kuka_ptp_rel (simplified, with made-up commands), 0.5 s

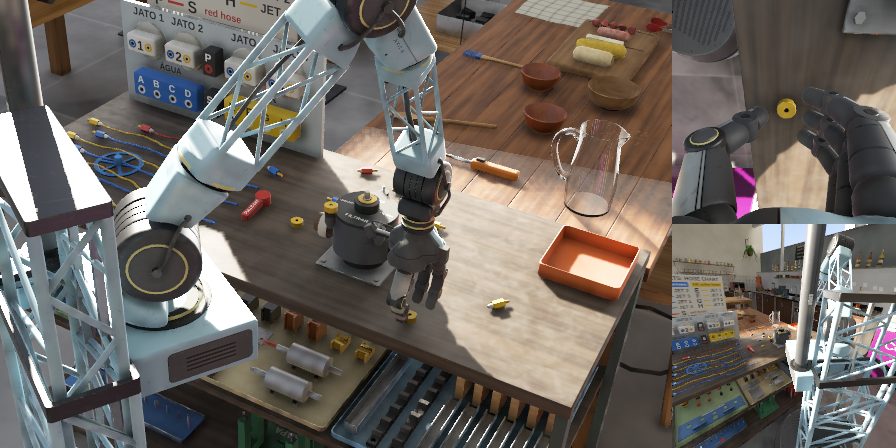R joints 20 33 22 129 -33 23 0, 549 -2 867, 0 0 -100, 87 50 0, 43, tips 0 -32 176, 30 29 178, 0 34 178, -30 30 178. Torso joints 519. Base. Camera -321 -1158 2010, 43 71 -56, 87 -50 4

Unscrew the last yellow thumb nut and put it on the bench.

PTP_REL {A1 -7.80, A2 -10.93, A3 -2.89, A4 0.00, A5 17.09, A6 7.30, A7 28.09}
GRIP(39.2)
SET_middle({middle_x 0.0, middle_y -2.2, middle_z 0.0})
